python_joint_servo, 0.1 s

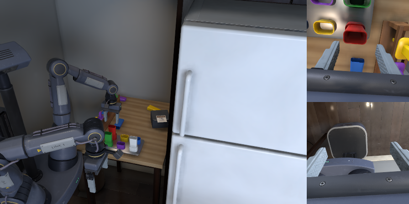R joints -10 14 19 79 -22 97 28, 418 -156 331, 0 0 -100, 0 -100 0, 110. L joints 48 -7 4 116 -13 61 -130, 243 427 143, -1 -8 -100, -100 3 1, 63. Torso joints 494. Base. Camera 743 -785 1114, -17 82 -54, 98 22 3
right.servo_j([-0.174, 0.251, 0.327, 1.380, -0.389, 1.692, 0.484])
right.gripper.move(0.110)
left.servo_j([0.830, -0.122, 0.071, 2.025, -0.222, 1.072, -2.264])
left.gripper.move(0.063)
torso.move(0.494)
base.move(0.000, 0.000, 0.000)

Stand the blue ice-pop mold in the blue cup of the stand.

left.servo_j([0.850, -0.134, 0.093, 2.082, -0.465, 0.878, -2.119])
